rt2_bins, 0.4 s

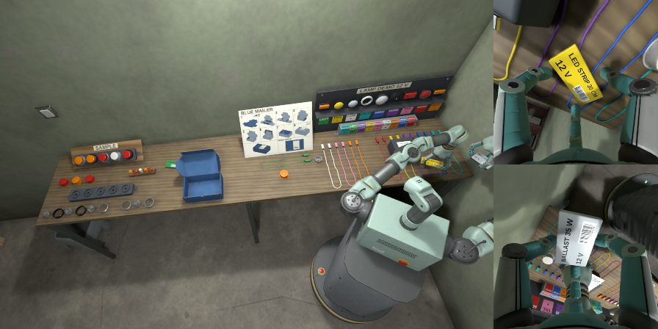R 552 -241 1059, 0 0 -100, -65 76 0, 61, tips 0 -39 146, 35 19 146, -31 17 146. L 595 -106 882, 0 0 -100, 99 11 0, 82, tips 0 50 147, 42 -25 147, -42 -24 147. Base. Camera -584 263 2238, 43 35 -83, 49 -86 -10

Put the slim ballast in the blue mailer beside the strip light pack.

0 128 128 128 128 128 128 174 128 127 128 129 129 128 127 128 128 128 128 121 128 128 128 104 128 128 128 128 128 128 128 128 128 128 128 128
